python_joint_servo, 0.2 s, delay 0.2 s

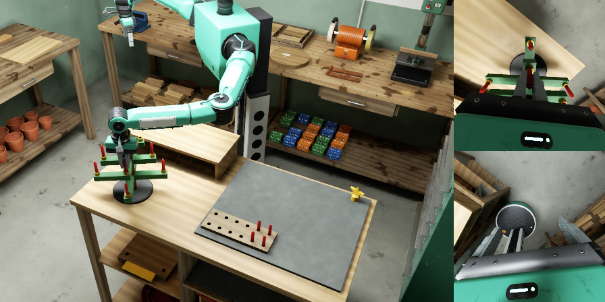R joints 108 62 -90 122 -74 98 -118, 462 -279 368, 0 0 -100, 0 -100 0, 110. L joints 83 54 -80 66 -95 92 75, 690 510 229, 0 -1 -100, 90 -44 1, 11. Torso joints 753. Base. Camera 881 1820 1319, -33 -71 -62, -91 41 2
right.servo_j([1.891, 1.076, -1.579, 2.134, -1.296, 1.718, -2.064])
right.gripper.move(0.110)
left.servo_j([1.447, 0.949, -1.390, 1.154, -1.664, 1.606, 1.312])
left.gripper.move(0.011)
torso.move(0.753)
base.move(0.000, 0.000, 0.000)

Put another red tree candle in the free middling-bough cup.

left.servo_j([1.444, 0.947, -1.390, 1.150, -1.665, 1.603, 1.311])
left.gripper.move(0.000)
